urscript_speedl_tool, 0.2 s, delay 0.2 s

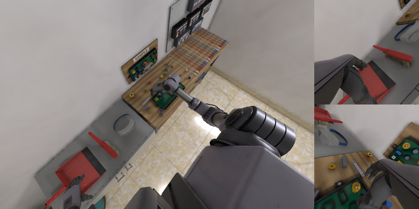R 3 777 384, 0 99 -12, -97 3 24, 59, tips 15 12 125, 24 87 125, 5 85 125, -11 40 66, -27 38 60. L -385 691 -213, -9 100 -1, 63 4 -78, 96, tips 15 12 123, 26 -105 124, 5 -106 125, -16 -106 122, -40 -102 103. Base. Camera 1666, 0 93 36, 100 0 0

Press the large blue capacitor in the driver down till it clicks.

speedl(in_tool([-0.019, -0.009, -0.011, -0.02, -0.08, 0.00]), a=5) # right
rq_move(172) # right
set_thumb([0.000, 0.011, 0.000]) # right
set_index([-0.003, -0.032, 0.001]) # right
set_middle([0.000, -0.017, 0.000]) # right
set_ring([0.000, 0.000, 0.000]) # right
set_little([0.000, 0.000, 0.000]) # right
speedl(in_tool([0.000, 0.000, 0.000, 0.00, 0.00, 0.00]), a=5) # left
rq_move(0) # left
set_thumb([0.000, 0.000, 0.000]) # left
set_index([0.000, 0.000, 0.000]) # left
set_middle([0.000, 0.000, 0.000]) # left
set_ring([0.000, 0.000, 0.000]) # left
set_little([0.000, 0.000, 0.000]) # left
set_base([0.000, 0.000, 0.00])
